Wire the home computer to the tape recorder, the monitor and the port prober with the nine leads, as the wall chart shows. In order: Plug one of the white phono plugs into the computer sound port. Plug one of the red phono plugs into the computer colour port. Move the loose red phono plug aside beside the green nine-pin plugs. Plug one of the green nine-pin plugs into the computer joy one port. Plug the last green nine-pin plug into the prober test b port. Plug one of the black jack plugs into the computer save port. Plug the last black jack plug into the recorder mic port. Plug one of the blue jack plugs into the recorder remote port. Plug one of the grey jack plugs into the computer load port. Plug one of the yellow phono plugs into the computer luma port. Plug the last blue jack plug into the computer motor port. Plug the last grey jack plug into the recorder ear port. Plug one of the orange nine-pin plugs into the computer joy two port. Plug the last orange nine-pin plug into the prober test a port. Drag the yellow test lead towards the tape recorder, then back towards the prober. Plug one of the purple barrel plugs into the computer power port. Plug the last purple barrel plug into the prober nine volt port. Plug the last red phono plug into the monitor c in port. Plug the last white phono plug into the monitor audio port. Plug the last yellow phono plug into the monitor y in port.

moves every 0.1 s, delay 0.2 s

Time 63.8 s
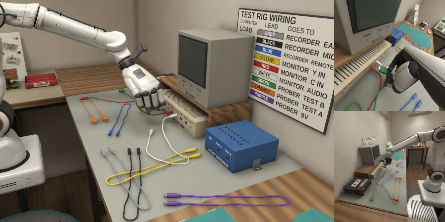C524 R488614507519597518558503418000t524555655i527576657m509562597r486558586l469557578e359519485

R519515481500513500500
R519512495500507500500
R516509502
R511506504
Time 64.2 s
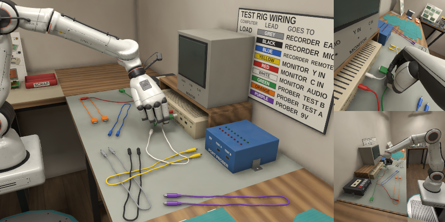C524 R497621495522596515537506407000t524555655i527576657m509562597r486558586l469557578e372522487

R505502503
hold
hold
hold
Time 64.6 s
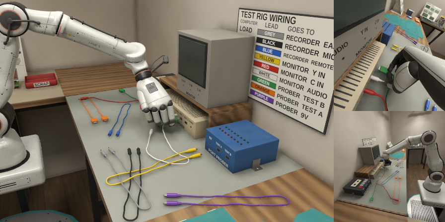C524 R500623496522597514536506407000t524555655i527576657m509562597r486558586l469557578e376524488

hold
R500500501493502498500
R501500502487504496500
R502501504486504496500
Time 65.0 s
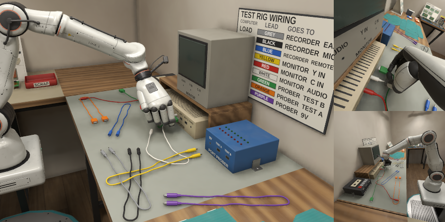C524 R500623496523597511536502407000t524555655i527576657m509562597r486558586l469557578e377524489

R502501503488503496500
R502501502
R502500502497501499500
hold
